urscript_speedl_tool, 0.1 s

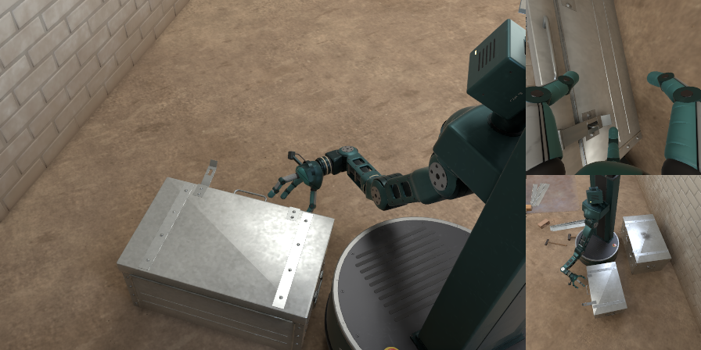R 86 1288 1056, -65 65 -40, 66 74 13, 123, tips 0 -65 153, 55 32 153, -69 40 150. Camera 1453, 1 74 67, 100 -1 0

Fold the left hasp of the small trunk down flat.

speedl(in_tool([0.144, -0.184, -0.044, -0.03, 0.45, 0.11]), a=5)
rq_move(0)
set_thumb([0.000, -0.054, 0.001])
set_index([0.042, 0.027, 0.001])
set_middle([0.048, -0.028, 0.037])
